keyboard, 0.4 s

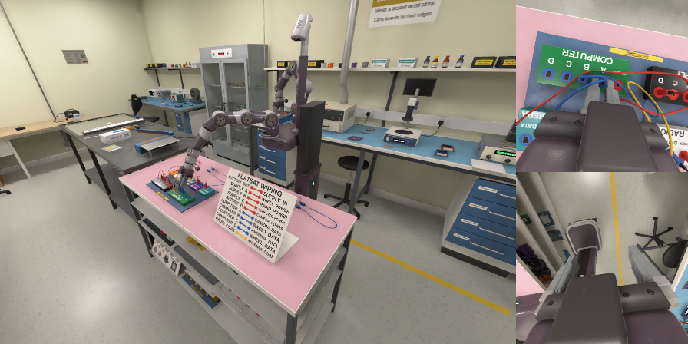R 168 462 1912, 0 100 0, 64 0 77, 94. L -509 705 1155, -37 82 -43, -74 1 67, 14. Base. Camera 773, -2 47 88, 100 3 0

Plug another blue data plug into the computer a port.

L> d1 f5 x13
